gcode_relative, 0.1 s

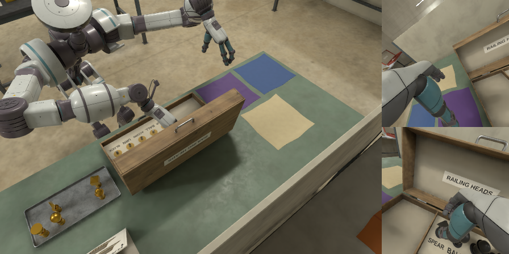R 783 31 104, 5 29 -95, 99 -11 1, 38, tips 21 29 153, 29 87 155, 6 87 154. L 752 369 308, 0 0 -100, -100 0 0, 119, tips 22 14 152, 30 -130 154, 6 -130 154. Base. Camera 1358 -429 1056, -43 43 -79, 74 67 -4

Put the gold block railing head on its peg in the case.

T1 G91 G1 X-2.0 Y-9.2 Z13.8 A-0.8 B-0.5 C1.5 S49.6
